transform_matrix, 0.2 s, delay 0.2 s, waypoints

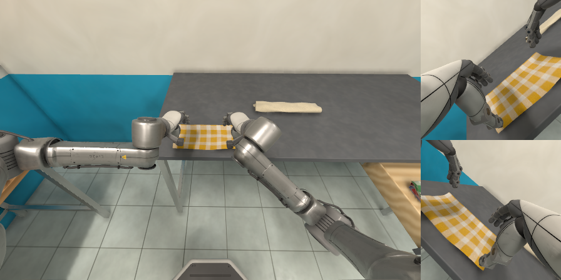R 608 -80 898, 30 10 -95, 91 25 32, 79, tips 11 4 134, 25 98 135, 7 98 135, -12 99 132. L 617 114 898, 30 -9 -95, -92 24 -32, 83, tips 11 -1 134, 25 -100 136, 7 -101 135, -11 -101 131. Base. Head 0 48. Camera 134 1 1387, 67 0 -75, 0 -100 0
right matrix: -0.269 0.914 0.304 0.608 0.963 0.251 0.096 -0.080 0.011 0.319 -0.948 0.898; gripper: 0.079; thumb: 0.011 0.004 0.134; index: 0.025 0.098 0.135; middle: 0.007 0.098 0.135; ring: -0.012 0.099 0.132
left matrix: -0.252 -0.919 0.302 0.617 -0.968 0.236 -0.090 0.114 0.012 -0.315 -0.949 0.898; gripper: 0.083; thumb: 0.011 -0.001 0.134; index: 0.025 -0.100 0.136; middle: 0.007 -0.101 0.135; ring: -0.011 -0.101 0.131
base: 0.000 0.000 0.000
head: -0.001 0.837

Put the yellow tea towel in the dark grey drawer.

right matrix: -0.310 0.870 0.384 0.596 0.951 0.284 0.125 -0.079 -0.001 0.404 -0.915 0.896; gripper: 0.098; thumb: 0.009 -0.006 0.134; index: 0.025 0.109 0.135; middle: 0.007 0.109 0.135; ring: -0.012 0.109 0.132
left matrix: -0.298 -0.875 0.382 0.604 -0.955 0.273 -0.118 0.112 -0.001 -0.400 -0.916 0.896; gripper: 0.099; thumb: 0.009 0.007 0.134; index: 0.025 -0.108 0.136; middle: 0.007 -0.108 0.135; ring: -0.011 -0.109 0.131
head: -0.005 0.827
